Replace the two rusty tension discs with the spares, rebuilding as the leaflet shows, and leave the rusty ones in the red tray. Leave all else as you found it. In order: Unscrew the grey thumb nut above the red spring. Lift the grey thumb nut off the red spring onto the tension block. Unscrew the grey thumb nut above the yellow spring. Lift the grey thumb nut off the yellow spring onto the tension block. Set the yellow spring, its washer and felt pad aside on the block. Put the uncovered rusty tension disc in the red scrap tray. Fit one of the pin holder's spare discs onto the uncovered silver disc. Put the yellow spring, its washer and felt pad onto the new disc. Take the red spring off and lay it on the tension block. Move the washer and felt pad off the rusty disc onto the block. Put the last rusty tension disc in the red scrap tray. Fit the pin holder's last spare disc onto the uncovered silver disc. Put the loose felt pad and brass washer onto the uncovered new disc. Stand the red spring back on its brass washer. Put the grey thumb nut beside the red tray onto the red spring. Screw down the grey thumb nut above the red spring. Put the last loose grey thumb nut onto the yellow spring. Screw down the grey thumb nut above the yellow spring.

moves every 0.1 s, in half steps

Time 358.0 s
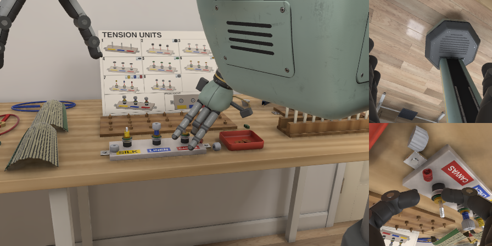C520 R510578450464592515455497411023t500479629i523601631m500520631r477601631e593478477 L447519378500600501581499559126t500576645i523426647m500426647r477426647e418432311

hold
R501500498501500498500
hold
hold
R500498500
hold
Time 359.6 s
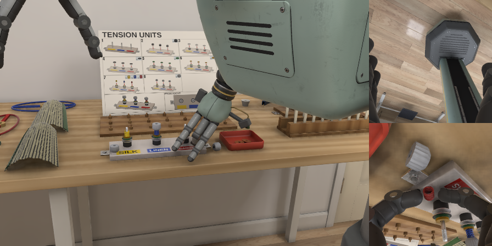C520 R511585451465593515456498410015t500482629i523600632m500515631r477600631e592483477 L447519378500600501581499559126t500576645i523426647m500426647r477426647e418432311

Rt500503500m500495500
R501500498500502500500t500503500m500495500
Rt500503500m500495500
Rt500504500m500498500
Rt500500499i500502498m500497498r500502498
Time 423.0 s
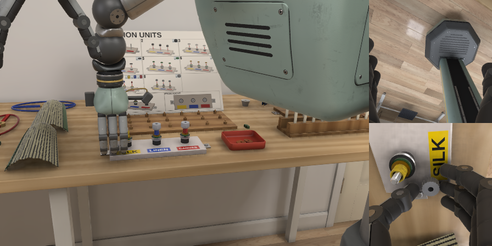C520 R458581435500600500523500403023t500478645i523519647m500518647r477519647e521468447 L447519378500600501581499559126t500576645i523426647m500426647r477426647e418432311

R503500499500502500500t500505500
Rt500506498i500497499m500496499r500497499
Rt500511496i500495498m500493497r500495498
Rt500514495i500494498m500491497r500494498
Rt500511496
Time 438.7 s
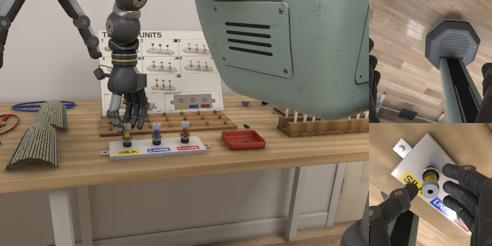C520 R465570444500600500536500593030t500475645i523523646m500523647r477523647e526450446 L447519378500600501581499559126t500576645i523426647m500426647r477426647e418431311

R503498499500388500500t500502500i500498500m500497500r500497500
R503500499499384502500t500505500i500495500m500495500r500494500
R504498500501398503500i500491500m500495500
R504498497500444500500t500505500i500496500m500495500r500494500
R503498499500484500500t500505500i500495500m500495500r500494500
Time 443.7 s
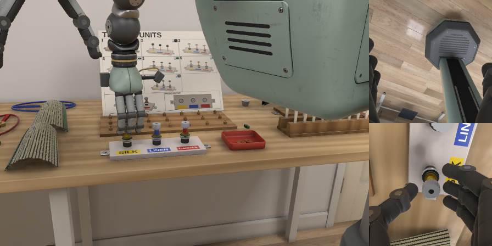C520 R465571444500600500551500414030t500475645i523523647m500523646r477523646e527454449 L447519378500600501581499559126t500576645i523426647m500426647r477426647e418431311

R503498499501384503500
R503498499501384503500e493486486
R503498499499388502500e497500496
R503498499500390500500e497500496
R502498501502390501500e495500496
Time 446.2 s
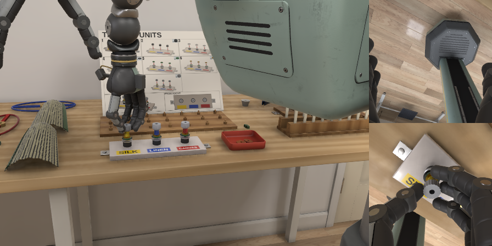C520 R464571443500600500562500579016t500484644i523509644m500518647r477508644e529460453 L447519378500600501581499559126t500576645i523426647m500426647r477426647e418431311

R503498504500620500500t500513495
R503496504501618498500r500499500
R505496504499616497500m500487496
R505498503498616499500i500499500e507528510
R505498503500618500500
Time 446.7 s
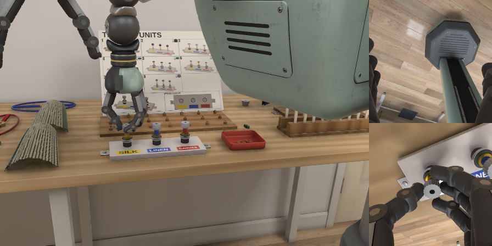C520 R464571443500600499598500481016t500485644i523509644m500519647r477508644e531469457 L447519378500600501581499559126t500576645i523426647m500426647r477426647e418431311

R506498501501618498500
R504498500501616498500e502526505
R504498500500614500500e500510500
R505498498500612500500e500504500
R504498497500612500500e495496496
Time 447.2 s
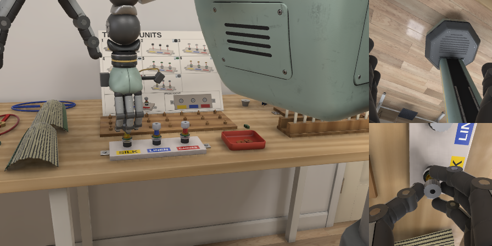C520 R465571444500600500528500404016t500485644i523508644m500519647r477507644e532473458 L447519378500600501581499559126t500576645i523426647m500426647r477426647e418432311

R504498497498612499500e495498496
R504498497498614499500e497502496
R502498496500612500500e498504499
R502496496500612500500m500485495e497502496
R499498497500612500500e496502498
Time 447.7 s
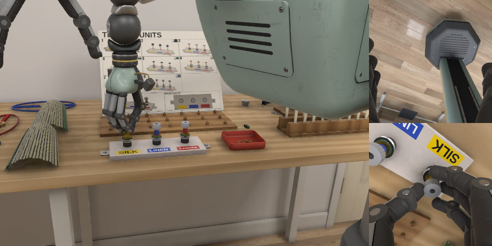C520 R465571444500600500430500429016t500485644i523508644m500519647r477507644e532473458 L447519378500600501581499559126t500576645i523426647m500426647r477426647e418431311

R499498497500612500500e495504496
R498498499500610500500e496496498
R498498499500612500500t500509497m500490497e495502496
R498498499500612500500t500503499m500497499e498498499
R497498501499604502500t500500499m500501500
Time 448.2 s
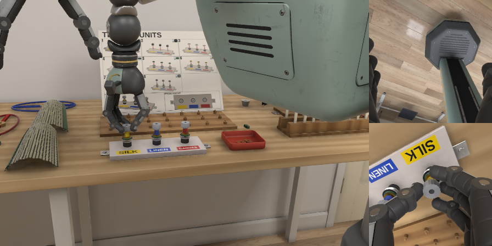C520 R465571443500600500404500527017t500483645i523508644m500518647r477507644e532473458 L447519378500600501581499559126t500576645i523426647m500426647r477426647e418432311

R499498502500566500500t500500499i500501500r500501500
R500498500500516500500t500501499i500502500m500502500r500502500
R499498497499456502500t500501499m500502500
R501498498499408502500t500499499i500504500m500504500r500504500
R502498501501388503500t500495500i500510502m500506500r500510502
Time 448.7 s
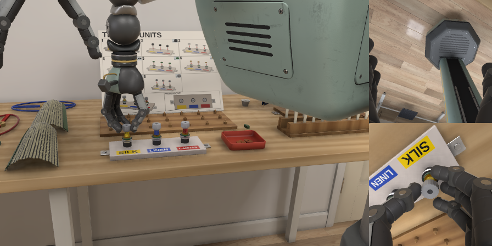C520 R465571443500600500402500521022t500480644i523510644m500520647r477510644e532473458 L447519378500600501581499559126t500576645i523426647m500426647r477426647e418432311

R502498501501386503500t500494500i500511502m500503500r500511502
R503498499500386500500t500494500i500509502r500510502e487468485
R503498499500386500500t500498500i500506501
R503498499502384501500
R504498497501384503500r500502501e490468484
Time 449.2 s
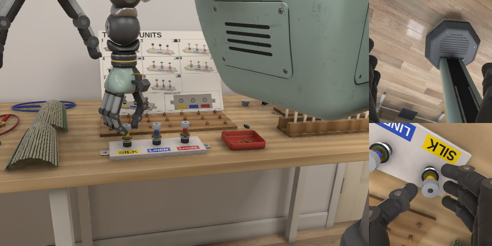C520 R465571444500600500437500423031t500475644i523522646m500524647r477521646e530464455 L447519378500600501581499559126t500576645i523426647m500426647r477426647e418432311

R503498499499388502500
R504498500500388500500
R503498499500386500500e488470479
R503498499499386502500
R504498500499386502500
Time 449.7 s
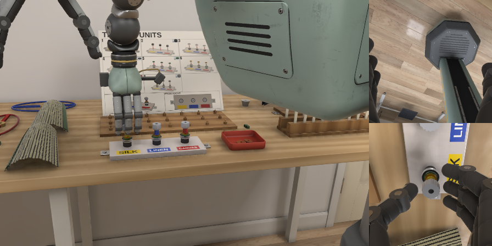C520 R465571443500600500538500408031t500475644i523522646m500524647r477523647e527455450 L447519378500600501581499559126t500576645i523426647m500426647r477426647e418431311

R504500500501386503500e490484484
R502498501501386503500e492492489
R503498499500384500500e495500496
R503498499500386500500e498504499
R503500499499386502500e499508502
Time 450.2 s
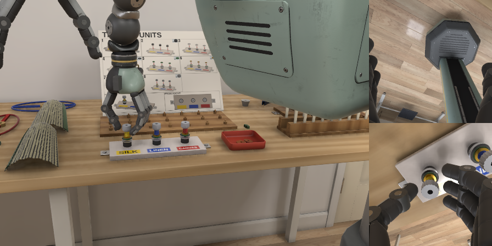C520 R465571443500600500600500491031t500475644i523522646m500524647r477523647e526453448 L447519378500600501581499559126t500576645i523426647m500426647r477426647e418431311

R502498501501386503500e498502499
R502498501501386503500e497500496
R503498499499386502500e498502499
R503498499500386500500e498504499
R502498501501386503500e498502499
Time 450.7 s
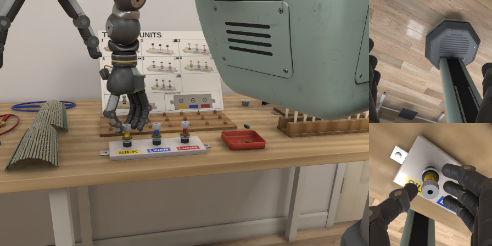C520 R465571444500600500554500584031t500475644i523522646m500524647r477523647e526452448 L447519378500600501581499559126t500576645i523426647m500426647r477426647e418431311

R503498499499386502500i500499501m500497500r500498500e495492491
R503498499500386500500t500504501i500496501m500494500r500495500
R503498499502392501500t500508500r500495500
R504498497499434502500t500510500i500494500m500494500r500495500
Rt500505500i500494500m500494500r500495500
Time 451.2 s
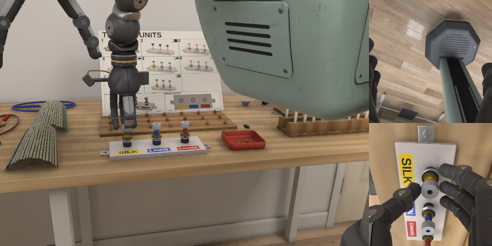C520 R464571443500600500465500594020t500481645i523518647m500518647r477518647e524448443 L447519378500600501581499559126t500576645i523426647m500426647r477426647e418431311

R504498502500498500500t500499500i500495499m500499499r500495500
Rt500505498m500495498r500498499
R503500499500508500500t500512495i500496498m500493497r500497498e504512511
R503498499500548500500t500517493i500494497m500491497r500495497e511532529
R502498501500592500500t500515494
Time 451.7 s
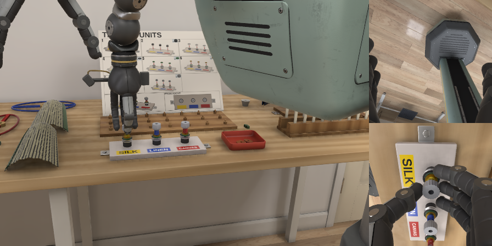C520 R465571443500600500478500598016t500483644i523511645m500518647r477512645e525451446 L447519378500600501581499559126t500576645i523426647m500426647r477426647e418431311

R501498503500612500500i500496499m500489497r500496499e519552540
R503498504500616500500
R503498504500614500500m500487496
R503498504501614498500t500514495r500499500
R504498502501614498500i500499500
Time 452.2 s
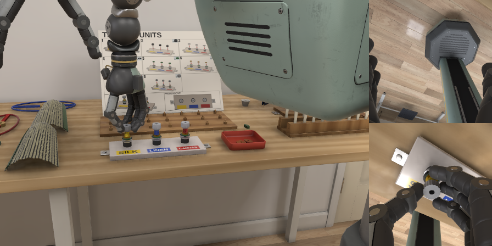C520 R464571443500600500575500566016t500484644i523508644m500518647r477508644e530462454 L447519378500600501581499559126t500576645i523426647m500426647r477426647e418431311

R504498502500616500500r500499500
R505498503500612500500t500514494m500486496e505526509
R505498503498614499500t500513494
R504498500498614499500
R504498500501614498500t500512495i500501500m500487495r500501500e499524502
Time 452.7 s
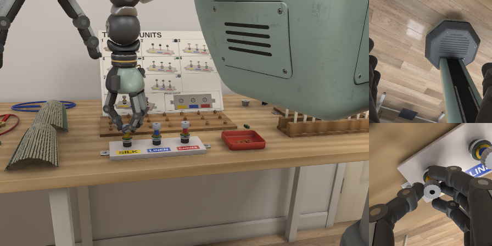C520 R464571444499600500593500464016t500485644i523507644m500518648r477508644e532471458 L447519378500600501581499559126t500576645i523426647m500426647r477426647e418431311

R504498500501614498500t500511495e496510498
R504498497500612500500t500511496m500487496r500501501e498506499
R504498497500612500500e498502499
R504498497498612499500e495496496
R503498499498616499500e497496496
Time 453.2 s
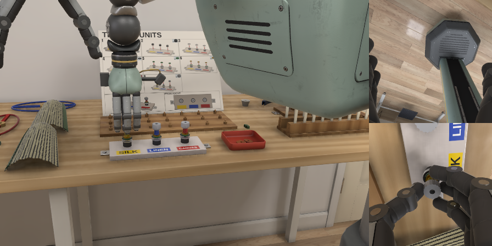C520 R465571444500600500512500401016t500485645i523508644m500518648r477509645e532471458 L447519378500600501581499559126t500576645i523426647m500426647r477426647e418431311

R501498498500614500500e495500496
R501498498500616500500e498506499
R501498498500614500500t500510496e498504499
R501498498500614500500t500509496i500501501m500488496e498504499
R502500496500612500500r500501500e498504499
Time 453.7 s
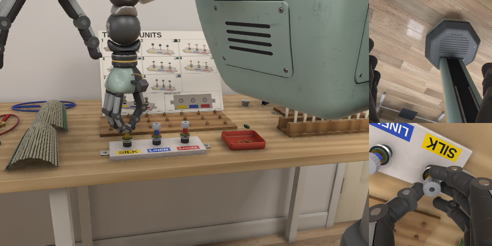C520 R465571444500600500418500443015t500484645i523508644m500518648r477509645e532472458 L447519378500600501581499559126t500576645i523426647m500426647r477426647e418431311

R503500495498614499500e495498496
R504498491498616499500t500507498m500493498e498504499
R501498487498616499500t500502500m500498500r500499500e498500499
R499498488497608501500t500499500m500501500r500499500e495508496
R497498492500566500500i500501500m500501500r500501500
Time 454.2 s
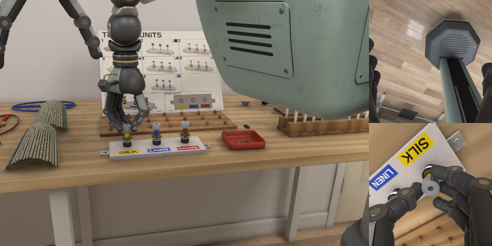C520 R465571444500600500410500544017t500482646i523509645m500517648r477509645e532472458 L447519378500600501581499559126t500576645i523426647m500426647r477426647e418432311

R499498497500524500500t500500499m500501500
Rt500500499i500502500m500502500r500502500
Rt500499499i500504500m500504500r500504500
Rt500495500i500509501m500506500r500509501
Rt500492499i500512501m500506499r500511501
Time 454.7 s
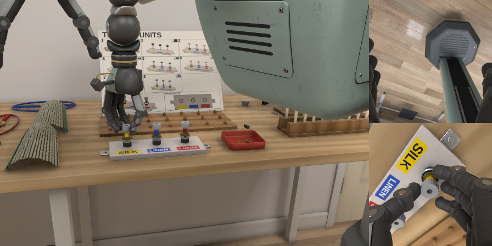C520 R465571443500600500415500553024t500479645i523513645m500521648r477513645e532473458 L447519378500600501581499559126t500576645i523426647m500426647r477426647e418431311

Ri500510501m500503499r500510501
Rt500497500r500506501
R503496499
R503478499
R503456499500498500500t500501500i500501500r500501500e500462496
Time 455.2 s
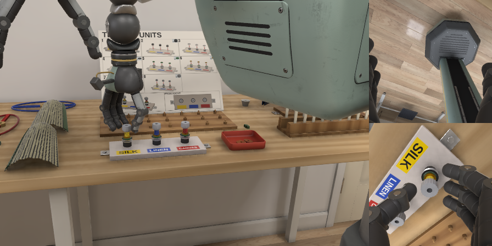C520 R465569443500600500415500553033t500474645i523523646m500524647r477523646e532472458 L447519378500600501581499559126t500576645i523426647m500426647r477426647e418431311

R503430499500486500500e503436493
R503414499500468500500t500499500i500503500m500502500r500503500e510432493
R504418500502436501500t500495500i500506500m500505500r500506500e508432488
R504428500500408500500t500491500i500509500m500508500r500509500
R504438502500400500500t500489500i500511500m500510500r500511500
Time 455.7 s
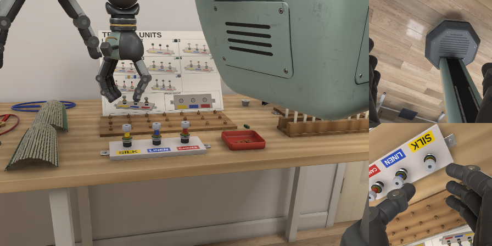C520 R465549443500600500401500510040t500470645i523528646m500529647r477529646e534453456 L447519378500600501581499559126t500576645i523426647m500426647r477426647e418431311

R502444501500406500500t500488500i500512500m500512500r500512500
R503458499500428500500t500488500i500512500m500512500r500512500
R503472499500452500500t500487500i500512500m500512500r500512500e500470485
R503486499500476500500m500509500
Ri500505500
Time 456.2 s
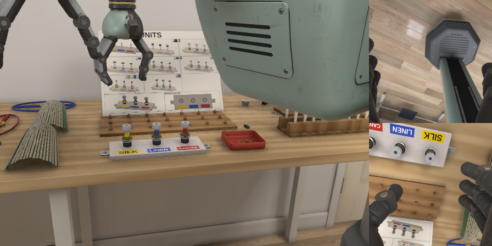C520 R465540444500600500411500454073t500454645i523545646m500545647r477545647e536444452 L447519378500600501581499559126t500576645i523426647m500426647r477426647e418432311

hold
hold
R504498500
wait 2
R505498498
hold
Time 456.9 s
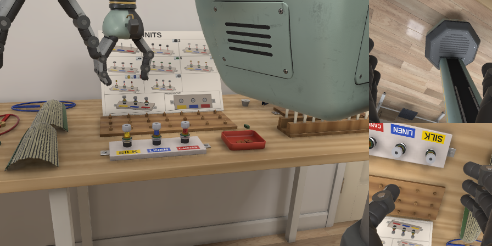C520 R465540443500600500411500454078t500451645i523547646m500547647r477547647e536444452 L447519378500600501581499559126t500576645i523426647m500426647r477426647e418432311

hold
hold
hold
hold
hold
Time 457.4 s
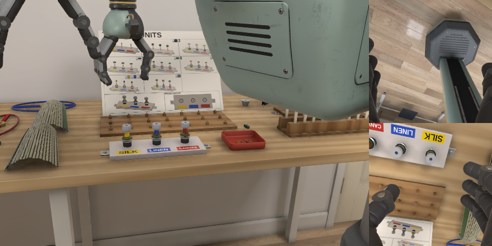C520 R465540443500600500411500454078t500451645i523547646m500547647r477547647e536444452 L447519378500600501581499559126t500576645i523426647m500426647r477426647e418432311

hold
hold
hold
hold
hold
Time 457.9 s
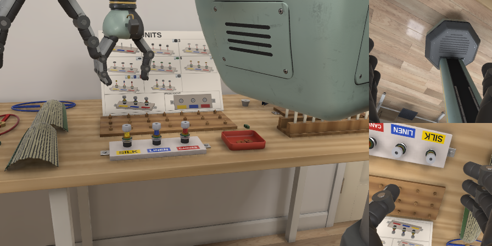C520 R465540443500600500411500454078t500451645i523547646m500547647r477547647e536444452 L447519378500600501581499559126t500576645i523426647m500426647r477426647e418432311

done
